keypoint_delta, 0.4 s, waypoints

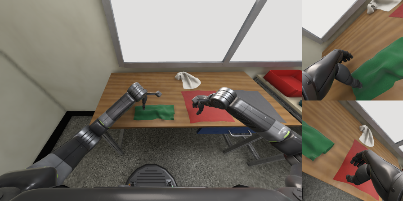R 281 512 369, 0 100 -8, -1 8 100, 41, tips 15 19 125, 21 75 125, 4 74 125, -12 75 122, -28 77 109. L -46 523 440, 0 100 0, -5 0 -100, 89, tips 15 6 125, 21 -99 126, 4 -99 125, -13 -100 122, -28 -97 106. Base. Head 0 49. Camera 1445, 0 76 65, 100 0 0

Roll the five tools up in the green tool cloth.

R500500500500501504501500495t500500500i500501500m500499501r500499500l500500500 L418493490498499494505500503t500500500i500500500m500499500r500500500l499497499
